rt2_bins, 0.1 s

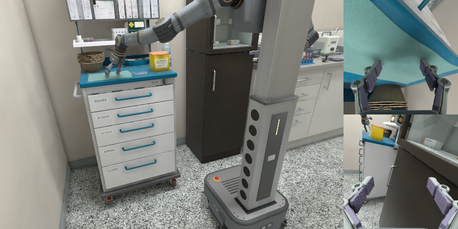R 476 -332 1025, 44 90 -7, 88 -40 26, 106. L 482 704 996, 39 32 -87, -63 78 0, 81. Camera -858 805 1297, 86 -31 -41, -35 -94 -3

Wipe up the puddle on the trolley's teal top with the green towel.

0 128 128 128 128 128 128 0 130 127 127 128 128 141 61
